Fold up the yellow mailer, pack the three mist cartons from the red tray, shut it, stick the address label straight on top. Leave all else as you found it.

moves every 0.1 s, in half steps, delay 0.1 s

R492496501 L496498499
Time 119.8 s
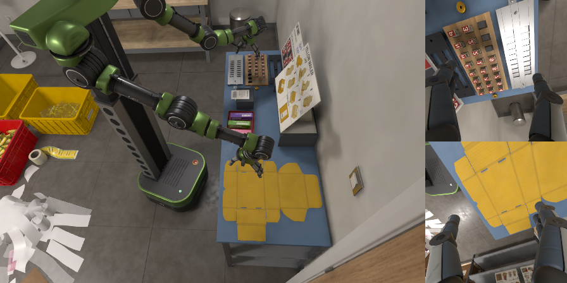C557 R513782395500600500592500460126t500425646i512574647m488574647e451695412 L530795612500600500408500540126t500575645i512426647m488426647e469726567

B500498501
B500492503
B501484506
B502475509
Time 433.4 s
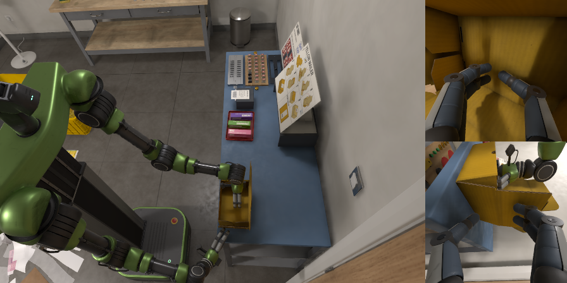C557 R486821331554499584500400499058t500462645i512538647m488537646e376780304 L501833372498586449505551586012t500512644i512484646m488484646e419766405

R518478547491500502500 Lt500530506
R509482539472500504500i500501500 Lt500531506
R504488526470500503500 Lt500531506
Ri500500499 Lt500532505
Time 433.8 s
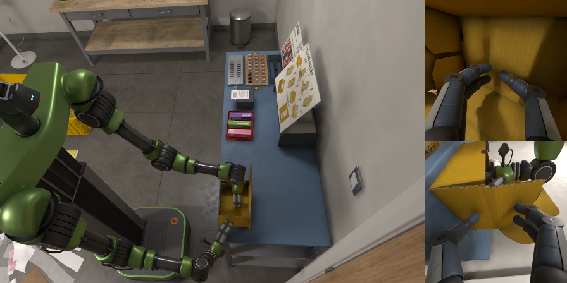C557 R490817339553500584500400499059t500462645i512539647m488537646e377779304 L501832372497586449505551586012t500513644i512484646m488484646e419766405

Ri500499499 Lt500532505
Lt500533505
Ri500499500 Lt500533505
Lt500534505
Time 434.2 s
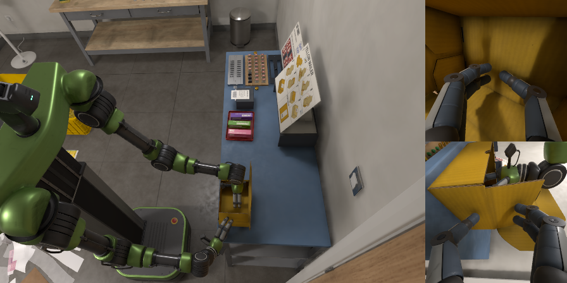C557 R490816340553506584501400507059t500462645i512539646m488537646e376779305 L501832371498586448505552585014t500514645i512484646m488484646e419766405

Ri500498500
Lt500535504
R501502504
Lt500535504
Ri500498501 Lt500535504
hold
Ri500497501
hold
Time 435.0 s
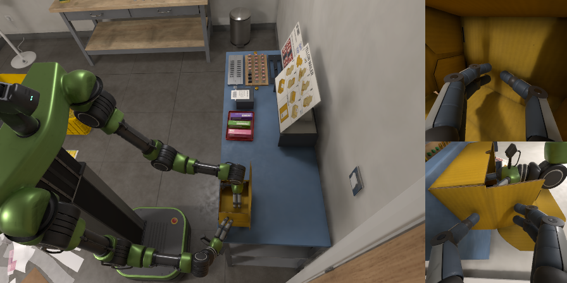C557 R490816340553506584501400507059t500462645i512538647m488537646e377779305 L501832371498586448505552585015t500515644i512484646m488484646e419766405

hold
R505500514479500501500 L494522509496500501500
R506498526462498503500i500498499 L493522511491500502500
R508494535448498504500 L493522511487500503500
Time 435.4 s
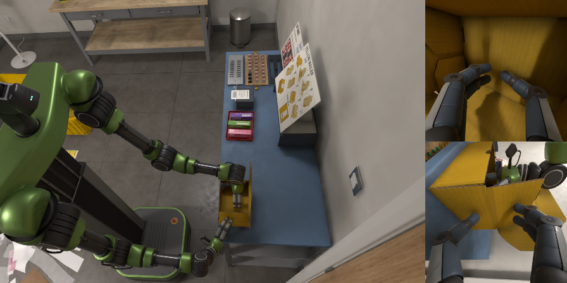C557 R490817341553508584501400509058t500462645i512537647m488537646e376779305 L501832371498585448505552585015t500516645i512484646m488484646e419766405

R508494535443498505500 L493522511487500503500
R508498535441498505500t500499501 Lt500534504
R507500532441500505500
R507504530441500505500i500501500 Lt500533504
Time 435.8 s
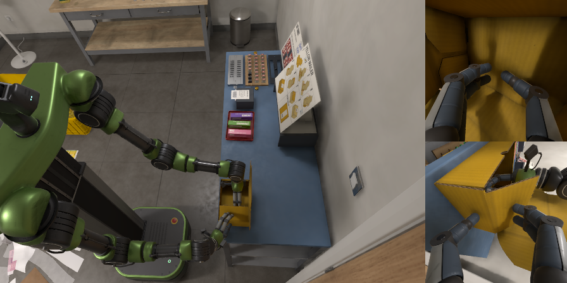C557 R491816345552535578503408539058t500462645i512536646m488537646e377779306 L502832372497581442505558581016t500517645i512484646m488484646e419767407

R506506528441500505500 L493524504500500502500
R504506526441500505500
R505508524441500505500i500501501
R505510524441500505500t500501500 Lt500532504
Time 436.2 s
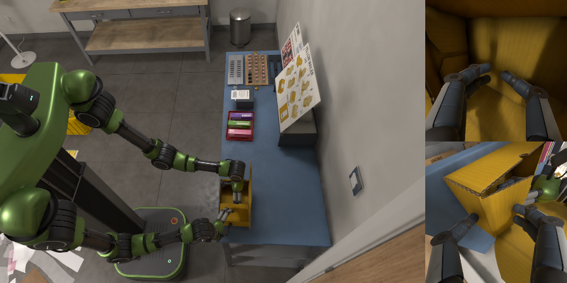C557 R491818348550560562505426567059t500460646i512537646m488537646e381779309 L502832372497581441505559581016t500517645i512484646m488484646e419767407

R503514523441500505500
R503516521441500505500t500502500
R503520521441500505500
R504522519443500505500
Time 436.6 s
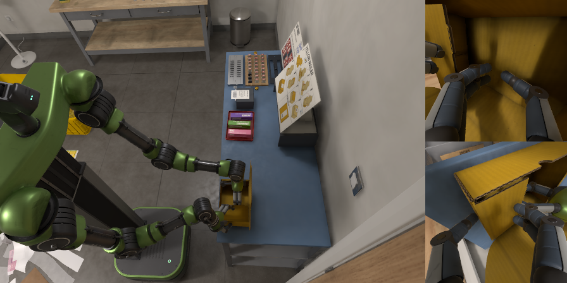C557 R492820351549578539507452588060t500460646i512538647m488537646e386778314 L502832372497581441505559581016t500517645i512484646m488484646e419767407

R502522517445500505500i500499500
R501516513460500503500t500503500
hold
Rt500504500i500498500
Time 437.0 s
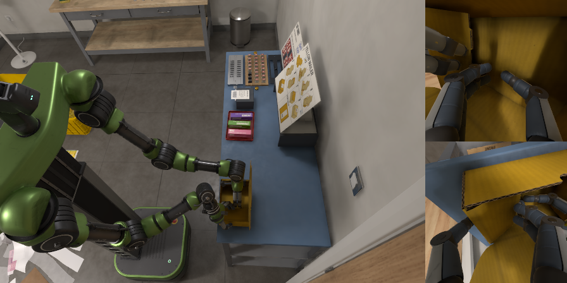C557 R492823352547587513508481598061t500460646i512538647m488537646e393775321 L502832372497581441505559581016t500517645i512484646m488484646e419767407

L493524504t500531504
hold
Rt500505499
R501504504498500501500t500501500i500499500m500495500 Lt500531505
R501506504493500503500
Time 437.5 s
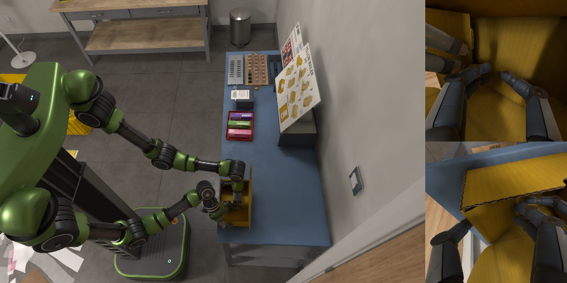C557 R492823353547588510508485598061t500460646i512538647m488537646e393775321 L502832372497581441505559581016t500516644i512484646m488484646e419767407

R501508504489500502500t500500499m500495500
R500514500487498501500m500495500
R499516496487498501500m500495500
R498518491487500503500m500495500
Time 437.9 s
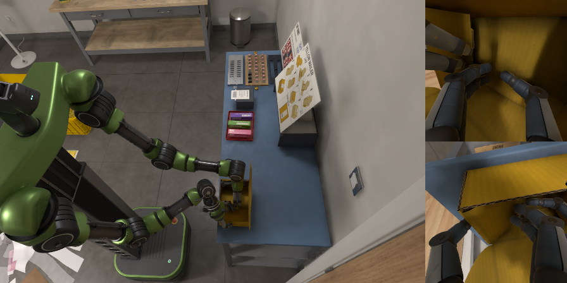C557 R492824353547588506508489599059t500459645i512538647m488532646e394774323 L502832372497581441505559581015t500516644i512484646m488484646e419767407

R498516489489500502500t500500501m500495500
R499516487491500502500i500499500m500495500
R499514487494500501500t500505500i500496499m500497499
R499512487t500507499i500495499m500496499
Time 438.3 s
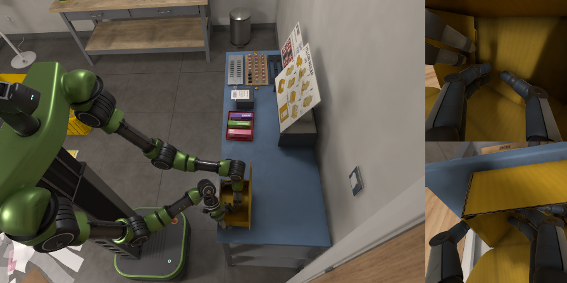C557 R492826351546589500508495600056t500459645i512538647m488528647e395774323 L502832372497581441505559581015t500516644i512484646m488484646e419767407

R499510487500500500500i500496500
R499508485t500505500i500495500m500494499
R499508485t500504500i500495500
R499506485i500495500m500493499
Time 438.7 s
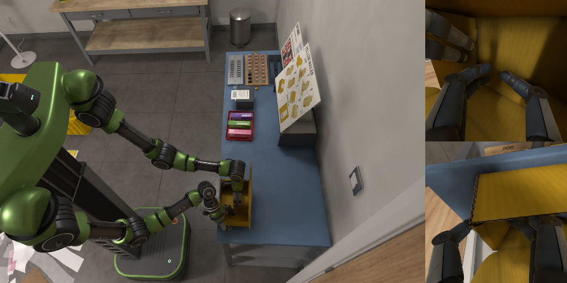C557 R492828349546589500508496600048t500466645i512535646m488527646e394774323 L502832372497581441505559581015t500516644i512484646m488484646e419767407

R501504488t500503500i500495500m500493499
R501502488502500500500t500503500m500493499
R500502490504500499500t500503500i500496500m500492499
Rt500504499i500495499m500491498
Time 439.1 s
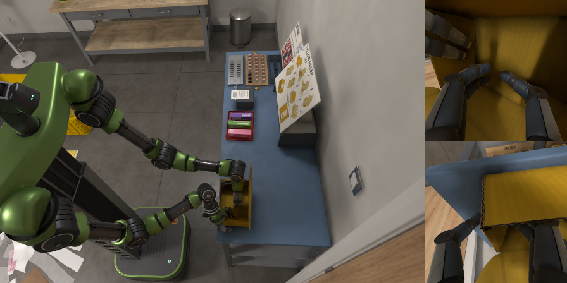C557 R492829347546589500507496600040t500470645i512530646m488525646e393775321 L502832372497581441505559581015t500516644i512484646m488484646e419767407

Rt500505499i500495499m500490498
Rt500505499i500495499m500490498
Rt500505499i500494499m500489498
Rt500505499i500493499m500488497
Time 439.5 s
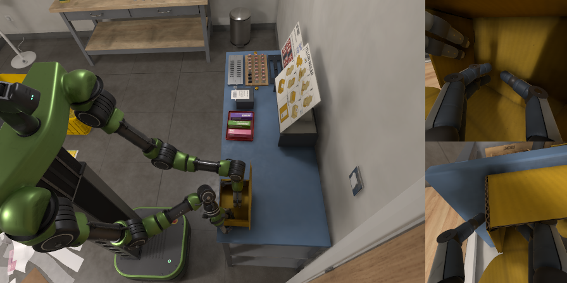C557 R491829346546589502507494600032t500475644i512526646m488523647e392775321 L502832372497581441505559581015t500516644i512484646m488484646e418767407

Rt500505499i500493499m500487497
Rt500506499i500493499m500487497
Rt500506499i500492498m500486496
Rt500506499i500491498m500485496
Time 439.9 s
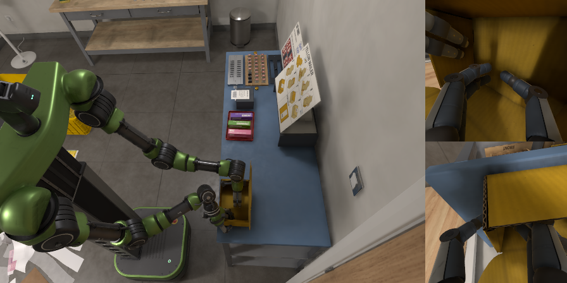C557 R492829347546589502507494600023t500481643i512523646m488519647e392775321 L502832372497581441505559581015t500516644i512484646m488484646e418767407

R501500494500502500500t500506498i500490497m500484495
R500498492510502500500t500507498i500489497m500483495 Lt500533505
R500496492523502499500m500482494
R500496492523502497500t500508497i500489497
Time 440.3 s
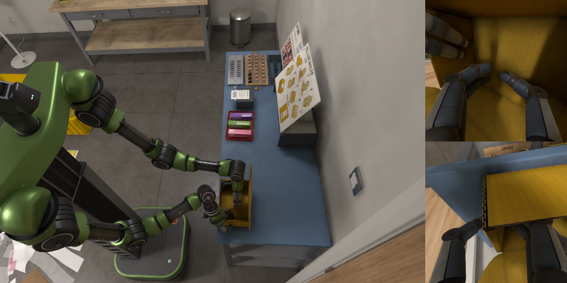C557 R492829347546589504507491599019t500484643i512521646m488518647e392775321 L502832372497581441505559581015t500515644i512484646m488484646e419767407

R500496492t500508497i500489497m500481493
R501496494506500499500t500509496i500489496m500480492
Ri500488496m500479492
Rt500510496
